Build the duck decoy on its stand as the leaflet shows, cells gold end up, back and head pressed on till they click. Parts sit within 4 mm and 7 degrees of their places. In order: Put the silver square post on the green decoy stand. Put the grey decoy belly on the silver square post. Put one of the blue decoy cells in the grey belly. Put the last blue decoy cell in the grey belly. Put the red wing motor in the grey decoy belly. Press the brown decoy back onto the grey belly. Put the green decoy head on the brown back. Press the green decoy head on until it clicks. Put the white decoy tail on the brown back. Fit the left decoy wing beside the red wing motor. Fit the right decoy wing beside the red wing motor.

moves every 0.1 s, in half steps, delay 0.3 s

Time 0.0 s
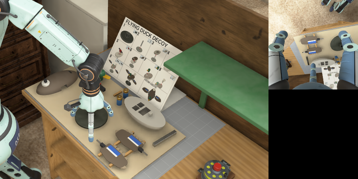C541 R478757492501600500495500600142t500418647i571541647m429541647e407647510

hold
B500499503
B501495512
B503490525
B505486537
B507482547
B508478556
B509475564
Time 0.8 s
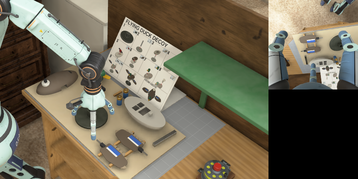C541 R480757496501600500488500599142t500418647i571541647m429541647e408647509

B510473570
B510472574
B511472576
B511472575
B510472573
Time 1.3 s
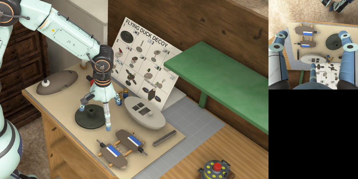C541 R488757508501600500464500593142t500418647i571541647m429541647e416647503

B509474568
B509477563
B508480555
B506483545
B504486534
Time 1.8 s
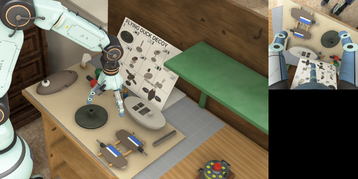C541 R493757524501600500440500580142t500418647i571541647m429541647e425647500

B503491523
B501496511
hold
hold
hold
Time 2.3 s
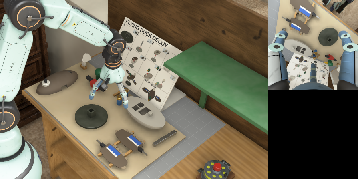C541 R495757532500600500431500573142t500418647i571541647m429541647e429647499

hold
hold
hold
hold
R499506498
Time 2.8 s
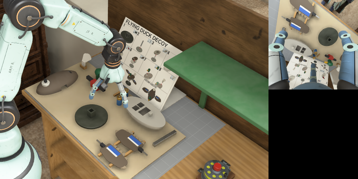C541 R494757532500600500431500573142t500418647i571541647m429541647e429647499

R499518498e500518500
R497532499e496538499
R497544497e496550499
R497546499500500500500e500550500
R503546501e501548502
R503542503e498544501
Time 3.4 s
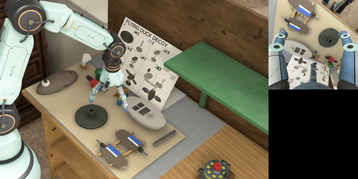C541 R494764531500600500431500573142t500418647i571541647m429541647e429654499

R501538502e497542499
R500540500e498542501
R501540502e500542500
R503540501e500540500
R501542502e500540500
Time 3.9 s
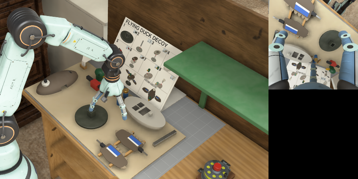C541 R494776531500600500431500573142t500418647i571541647m429541647e429666499

R500540500e500540500
R500538500e498540501
R502534499e496538499
R501526502e493534498
hold
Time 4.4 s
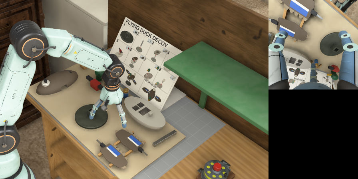C541 R494787532500600500431500573142t500418647i571541647m429541647e429677500

R500502500
hold
R500504500500500500500
hold
hold
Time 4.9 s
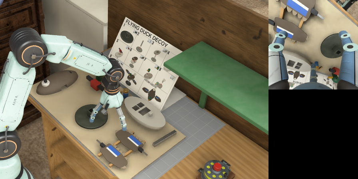C541 R494790532500600500431500573142t500418647i571541647m429541647e428682499

Rt500497498i503502498m497502498
Rt500488493i511506494m489506494
Rt500479486i519511487m481511487
Rt500478483i521512484m479512484
Rt500485487
hold
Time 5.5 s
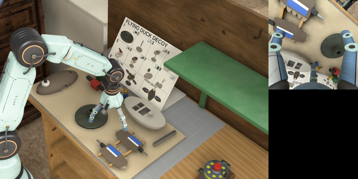C541 R494791532500600500431500573142t500406640i581546641m419546641e428682500

hold
hold
R508500497t500504504i497498502m503498502
R516498496t500513511i489494508m511494508
R530496495500502500500i489494508m511494508
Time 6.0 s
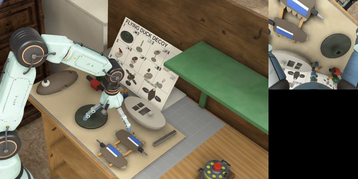C541 R494791532500600500431500573142t500392628i595555629m405555629e428682500

R542494493t500512510i490494508m510494508
R550494492500502500500t500511507i492495506m508495506
R552494492500502500500t500512507i488493508m512493508
R554496491t500511505i488493507m512493507
R554494491500502500500t500508503i490494505m510494505
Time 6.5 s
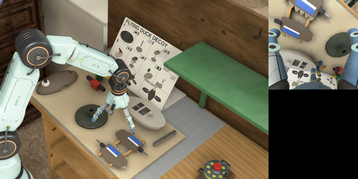C541 R503789530500600500432500574142t500409641i582547639m418547639e433684501

R554494491t500505502i492495503m508495503
R554494491501502497500t500504500i487493501m513493501
R554494491501504497500t500504500i488494501m512494501
R554496491t500506500i490494500m510494500
R552498492500502500500t500510500i490494500m510494500
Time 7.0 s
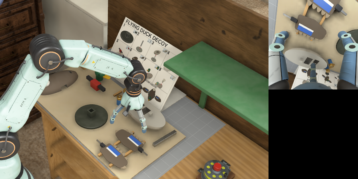C541 R518787527500600501433500575137t500422647i565537647m435537647e443690502

R554500491t500509500i490494500m510494500
R554500491500502500500t500509500i496498500m504498500
R554500491t500508500i496498500m504498500
R552504492499502498500t500509500
R550508492t500502500i499499500m501499500
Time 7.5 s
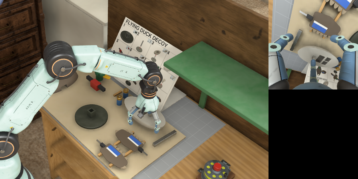C541 R533787525500600501435499576104t500435647i550529647m450529647e454697502

R545518494500502500500t500511500i481489498m519489498
R538530495t500502500i499499500m501499500
R532542495t500508499i493496499m507496499
R528548496501502497500t500499499i508505500m492505500
R526548497
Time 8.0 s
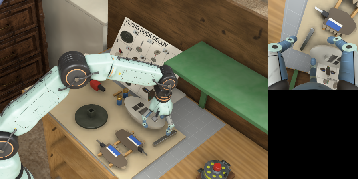C541 R546791522500600501437499577080t500447647i539523646m461523646e464707502

R522542496t500497500
R516530498
R510520498
R504510499
hold
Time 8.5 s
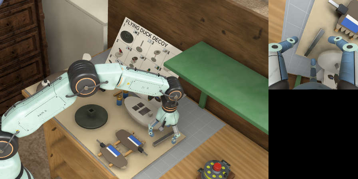C541 R553802521500600501437499578092t500445646i547527646m453527646e471715503

R500500500
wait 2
R500508500
R500518500
R501528502499500503500
R501532502
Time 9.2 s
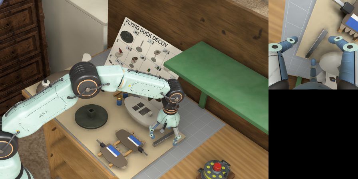C541 R553803521501600501437500578093t500445646i547527646m453527646e472716503

R500526500
R500516500
R500508500
hold
Rm499500500
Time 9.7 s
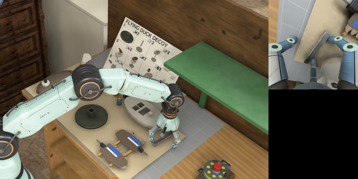C541 R553810521500600501437499578093t500445646i547527646m453527646e473719503

Rt500506500i495497500m504497500
hold
Rm505497500
Rt500505500i496497500m505498500
Rt500505500i496497500m505498500
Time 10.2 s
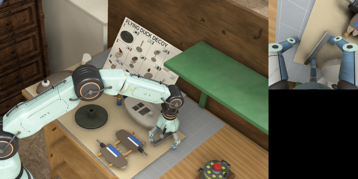C541 R553811521500600501437499578086t500450646i544525646m455526646e473719503

Rt500505500i496497500m504498500
Rt500505500i496498500m504497500
Rt500505500i496498500m504497500
Rt500505500i496498500m504497500
Rt500505500i496498500m504497500
